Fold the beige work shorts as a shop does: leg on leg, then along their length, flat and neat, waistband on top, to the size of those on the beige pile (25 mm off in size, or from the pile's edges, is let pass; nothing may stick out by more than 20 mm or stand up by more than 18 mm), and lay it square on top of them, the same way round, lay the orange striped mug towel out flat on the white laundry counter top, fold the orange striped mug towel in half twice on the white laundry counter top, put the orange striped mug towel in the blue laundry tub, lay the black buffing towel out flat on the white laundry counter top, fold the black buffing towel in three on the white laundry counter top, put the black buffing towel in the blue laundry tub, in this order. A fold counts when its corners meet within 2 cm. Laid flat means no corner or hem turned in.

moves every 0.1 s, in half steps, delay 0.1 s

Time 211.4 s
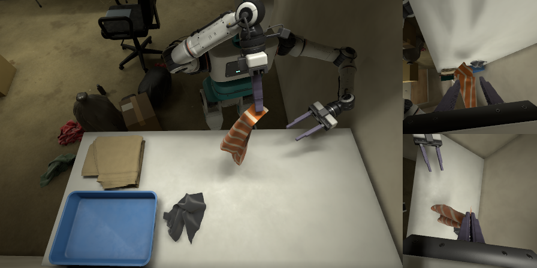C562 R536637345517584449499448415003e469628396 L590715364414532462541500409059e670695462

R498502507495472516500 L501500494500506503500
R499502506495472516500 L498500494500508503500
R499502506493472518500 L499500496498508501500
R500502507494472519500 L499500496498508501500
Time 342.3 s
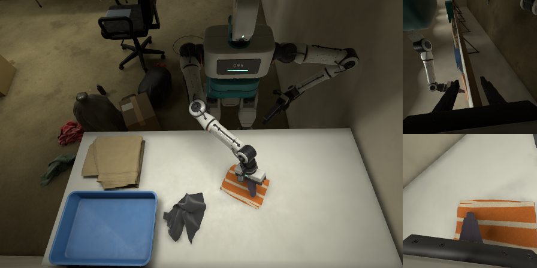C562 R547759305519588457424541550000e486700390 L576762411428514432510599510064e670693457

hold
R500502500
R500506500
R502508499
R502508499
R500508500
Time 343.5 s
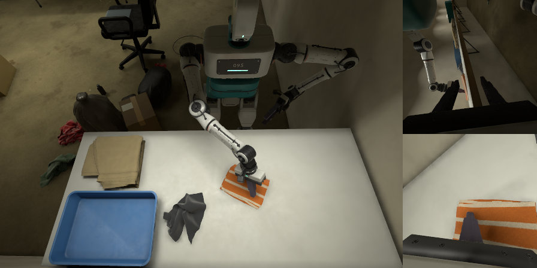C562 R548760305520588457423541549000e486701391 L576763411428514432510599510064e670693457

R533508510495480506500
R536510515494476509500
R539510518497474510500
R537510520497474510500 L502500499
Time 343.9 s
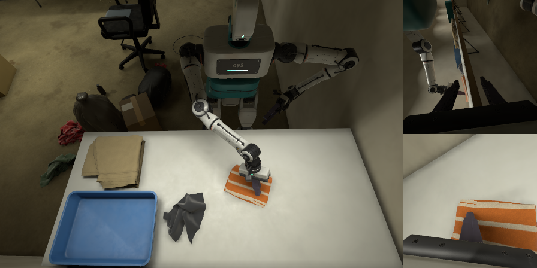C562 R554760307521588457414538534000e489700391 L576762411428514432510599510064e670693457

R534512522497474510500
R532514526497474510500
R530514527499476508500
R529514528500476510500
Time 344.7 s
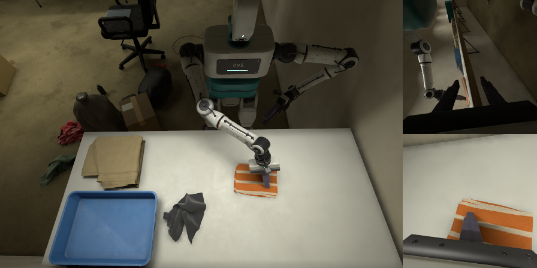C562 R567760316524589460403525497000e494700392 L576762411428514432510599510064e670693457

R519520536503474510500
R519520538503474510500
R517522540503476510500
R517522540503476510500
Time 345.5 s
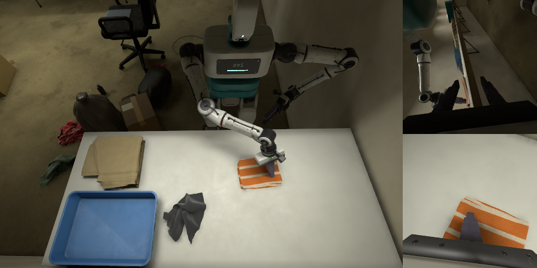C562 R574760330523592467408509461000e495701393 L576762411428514432510599510064e670693457

R508524544506474511500
R508526544506474511500
R506526545506476511500
R505526546507476512500
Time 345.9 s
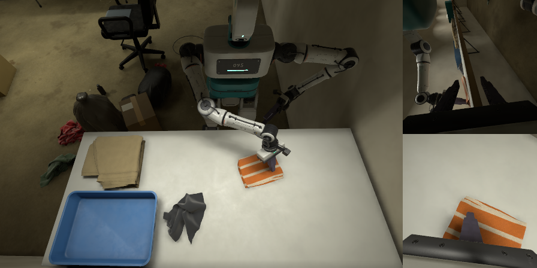C562 R576760337522593471416503446000e495701393 L576762411428514432510599510064e670693457

R503526548507474512500
R503526548507474512500
R500528547507474512500
R499528548507474512500
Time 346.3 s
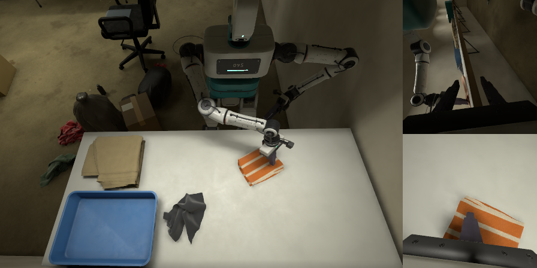C562 R577760346520595476429497430000e495700393 L576762411428514432510599510064e670693457

R497528550510474513500
R496528548510474513500
R494528549507474512500
R493528550507474512500
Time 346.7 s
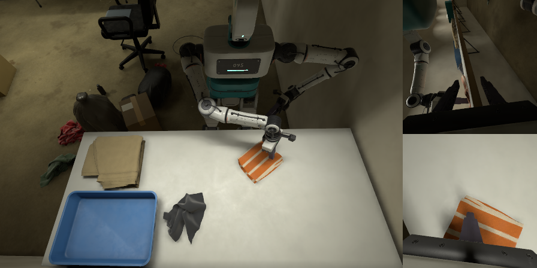C562 R577761355517597482444495417000e496700393 L576762411428514432510599510064e670693457

R492528549508474514500
R492528549508474514500
R489528548507474512500
R486528551507474512500
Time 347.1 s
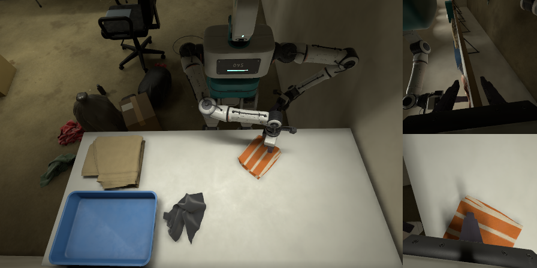C562 R576761364513598487462493408000e496700393 L576762411428514432510599510064e670693457

R483528550508474511500
R483528550508474511500
R482528549508474511500
R480528550507474510500
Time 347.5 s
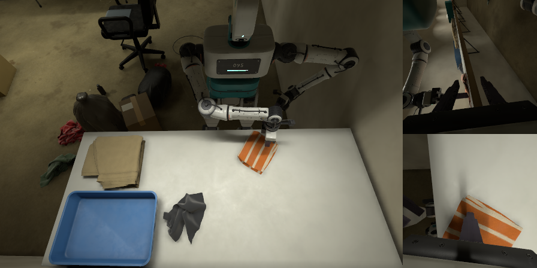C562 R574761373508599492481494402000e495700393 L576762411428514432510599510064e670693457

R476528551506474508500
R473528550505474506500
R472528549505472506500
R469528548505472506500
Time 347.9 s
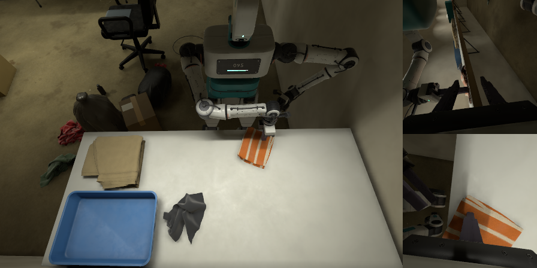C562 R570761382506600495500495400000e493701392 L576762411428514432510599510064e670693457

R466528548505472506500
R467528542504476505500
R471528534504482505500
R478526524504488505500
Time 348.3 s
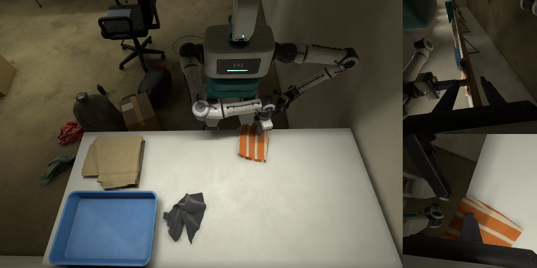C562 R565761391505600497519496402000e488702392 L576762411428514432510599510064e670693457

R485524514
R490522510
hold
hold
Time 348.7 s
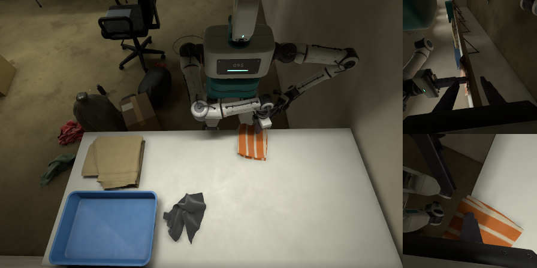C562 R564761393504600497523497403000e487703391 L576762411428514432510599510064e670693457

R494522505
hold
R494516505
R494506505
R498496497
R502488486
R506490475
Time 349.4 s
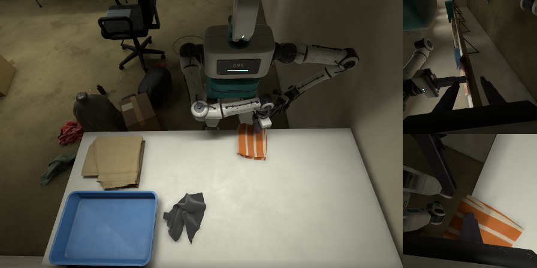C562 R563761393503600498523498403000e487702391 L576763411428515432510599510064e670693457

R509498468
R510508470
R507518480
R502518489
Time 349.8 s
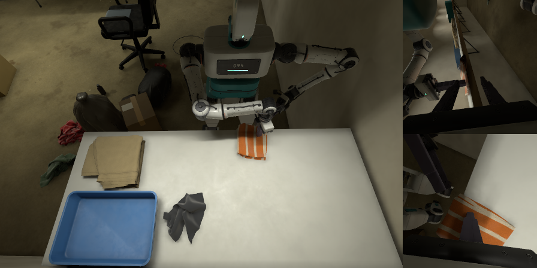C562 R565760387503600499523498403000e489701391 L576762411428515432510599510064e670693457

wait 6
R498506497
hold
hold
R499506498
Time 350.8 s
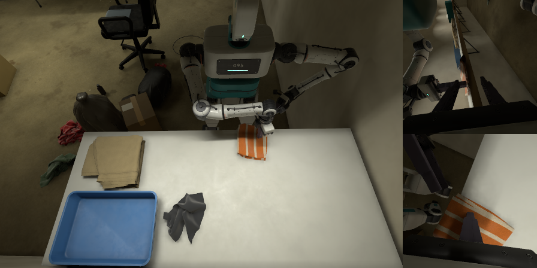C562 R566761385503600499523498403000e489701391 L576762411428514432510599510064e670693457

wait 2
R500506503
R499506508
R499506516
R498506521500500500500
R500506523499500498500
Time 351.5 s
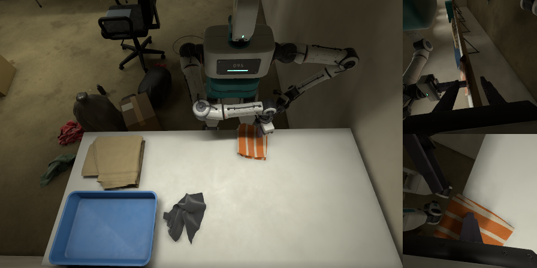C562 R566761387503600498523497403000e489702391 L576762411428515432510599510064e670693457

R500506523
R498506521
R499506516
R500506510
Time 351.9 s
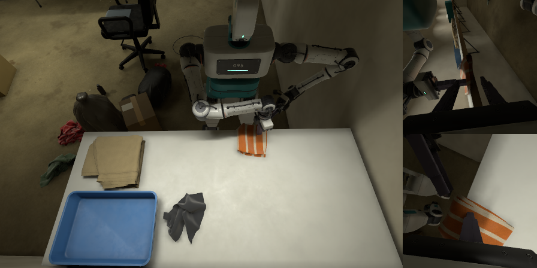C562 R566761391504600497523496403000e488702392 L576762411428514432510599510064e670693457

hold
hold
hold
hold
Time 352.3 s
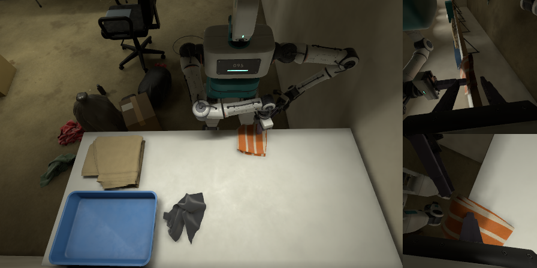C562 R566761391504600497523496403000e489703392 L576762411428514432510599510064e670693457

hold
hold
hold
hold
L499502498498496501500
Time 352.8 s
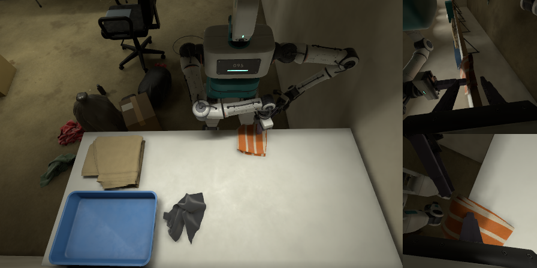C562 R566761392504600497523496403000e489703392 L576762411428514432510599510064e670693457

L498506497497494502500
L494508495497490502500
L491508492495488504500
L489508488496486505500
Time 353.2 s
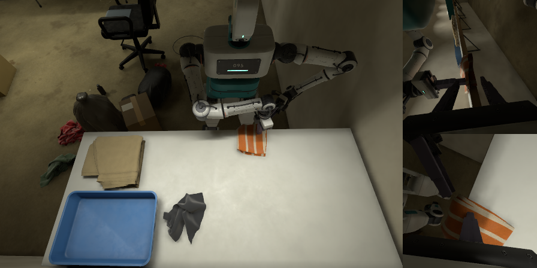C562 R566761392504600497523496403000e489703392 L575763411431512429508599509064e670697455

L488508484496486505503
L486506481495488504500
L483506478495490504504
L479504468498492501500
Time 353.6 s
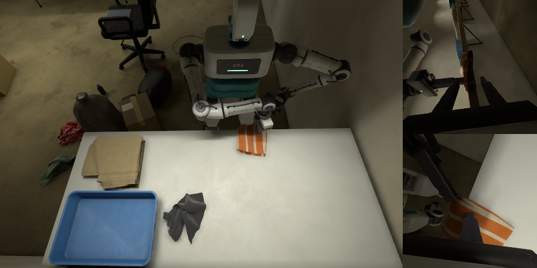C562 R566761392504600497523496403000e489703392 L572765407438507422504600506064e667707450

R500506503500500500500 L476502461
L478498467500500500500
L483496478
L493492488
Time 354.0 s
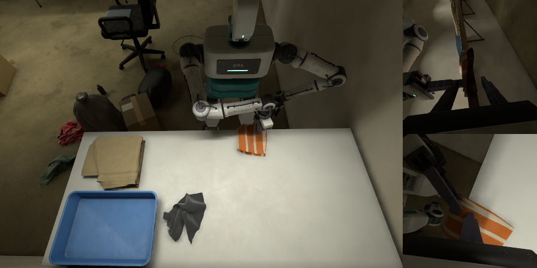C562 R566761392504600497523496403000e489703392 L567765400441506420503600505068e664712446

L499488498
L501486504
L500484507
L501486512
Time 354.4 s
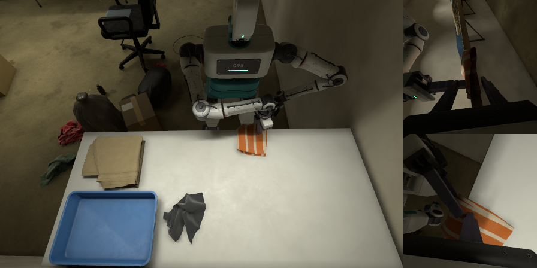C562 R566761392504600497523496403000e489703392 L567763399441506420503600505068e664711447

L502486516500500500493
L501484514
R500504503 L500484507500500500483
L499486498
